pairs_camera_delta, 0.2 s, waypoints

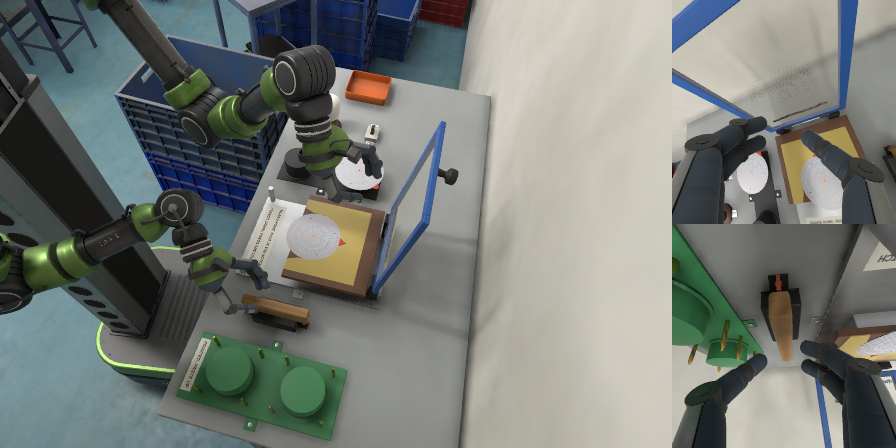R -167 149 904, 65 55 53, 25 -81 53, 36, tips 0 -27 146, 12 26 146, -12 26 146. L 52 -75 811, 62 43 66, -52 85 -8, 37, tips 0 27 145, 12 -27 146, -12 -27 146. Base. Camera 1761, 3 -54 -84

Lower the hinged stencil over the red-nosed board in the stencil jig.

R: position x=+0 y=+0 z=+0 grip=+1 thumb thumb_x=+0 thumb_y=+0 thumb_z=+0 index index_x=+0 index_y=+0 index_z=+0 middle middle_x=+0 middle_y=+0 middle_z=+0 | L: position x=+35 y=-16 z=-42 rotation rx=-6.4 ry=-8.7 rz=-3.5 grip=+1 thumb thumb_x=+0 thumb_y=+0 thumb_z=+0 index index_x=+0 index_y=+0 index_z=+0 middle middle_x=+0 middle_y=+0 middle_z=+0 | base forward=+0 left=+0 turn_left=+0.0
